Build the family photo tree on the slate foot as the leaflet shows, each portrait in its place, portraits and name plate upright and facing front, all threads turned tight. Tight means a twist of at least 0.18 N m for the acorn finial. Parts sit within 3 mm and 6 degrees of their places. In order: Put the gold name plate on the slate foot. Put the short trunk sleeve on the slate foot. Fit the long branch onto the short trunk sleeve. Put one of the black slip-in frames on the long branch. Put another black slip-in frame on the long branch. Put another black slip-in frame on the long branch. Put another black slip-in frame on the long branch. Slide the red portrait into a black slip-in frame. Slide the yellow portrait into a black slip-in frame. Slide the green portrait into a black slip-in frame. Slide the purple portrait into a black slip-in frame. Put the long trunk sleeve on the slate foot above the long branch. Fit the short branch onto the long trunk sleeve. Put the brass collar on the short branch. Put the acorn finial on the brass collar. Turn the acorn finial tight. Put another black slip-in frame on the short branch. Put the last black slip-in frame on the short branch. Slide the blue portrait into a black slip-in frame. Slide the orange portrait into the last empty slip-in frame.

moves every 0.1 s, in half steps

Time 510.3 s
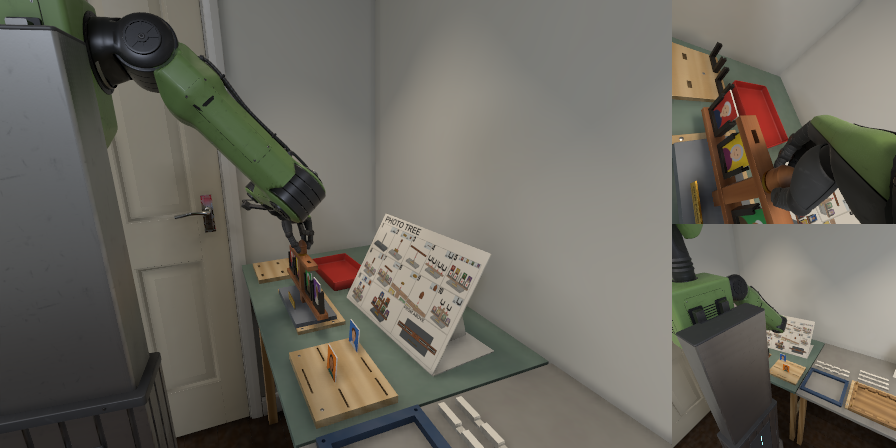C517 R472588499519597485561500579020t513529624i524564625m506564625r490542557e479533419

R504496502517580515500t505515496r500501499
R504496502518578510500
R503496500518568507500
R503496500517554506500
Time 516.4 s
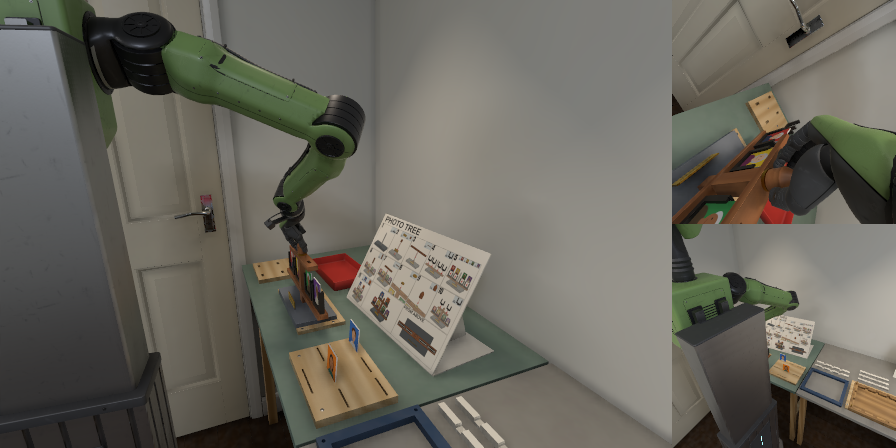C517 R472588499539590519456500590021t516529624i525564626m506566626r490540562e500503417

R500500506500582503500t501511497i498491497m499493497r500500497
R500498506498582510500t500512497i498490497m499492497r500501497
R503498506500580514500t501514496i498489496m500491496r500501497
R506496506501580516500
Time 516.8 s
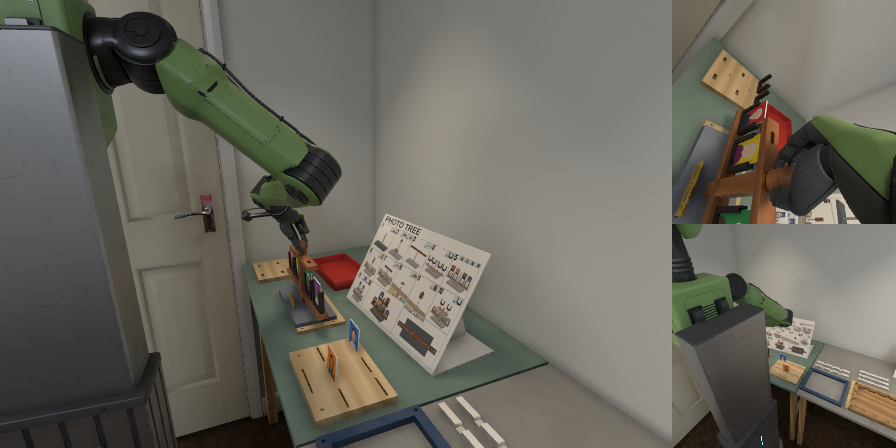C517 R471588499536593496514499599020t514529624i524563626m506565625r490541558e487523413

R507496504504580518500r500501498
R507496502507580519500m499492497
R507496499511578517500
R507496499512578516500
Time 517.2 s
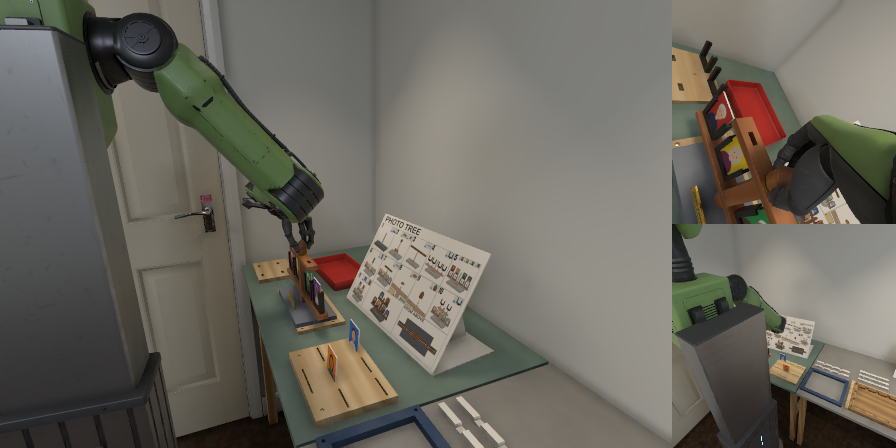C517 R472588500516598486567500575020t515529624i525563626m506565625r490542556e479533419

R506496497515580513500
R504496496517578512500
R504496496518566507500t502513496i498492497m500494498r500501499
R503496494517554506500t502514496i498491497m500493498
